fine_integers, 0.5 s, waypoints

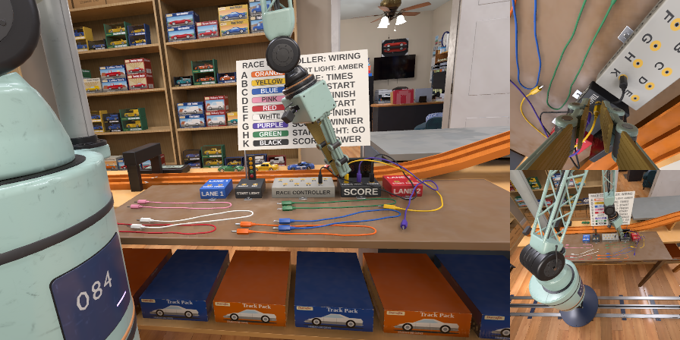R 504 538 86, 42 12 -90, -47 88 -10, 20. Base. Camera 414 -307 303, -17 95 -25, 98 16 -7
50387,53804,8641,-6818,26047,209,1983,0,0,0

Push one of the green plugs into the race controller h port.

49379,52491,17041,-4236,29437,-546,1982,-13,9,2
